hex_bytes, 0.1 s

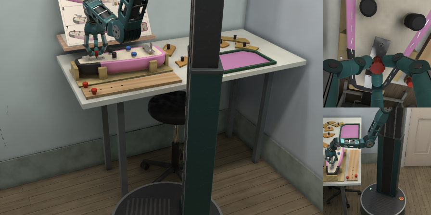R -299 629 1627, 0 100 0, 16 0 -99, 17, tips 0 -17 151, 15 8 151, -15 9 151. Base. Camera 1549, 0 49 87, 100 -1 0

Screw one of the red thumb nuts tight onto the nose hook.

7FF7FE8207FF7FF82AD9B800800800800800800800800800800800800
